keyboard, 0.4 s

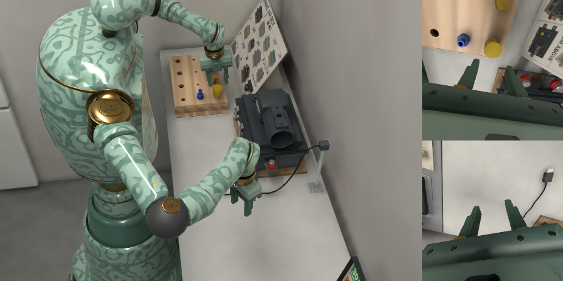R 75 1216 928, 1 100 -1, -61 1 79, 46. L 15 1267 1531, 9 100 -3, 99 -9 11, 49. Base. Camera 1397, -1 72 70, 100 1 0

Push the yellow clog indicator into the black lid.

L> f14 w13 i1 q1 j3
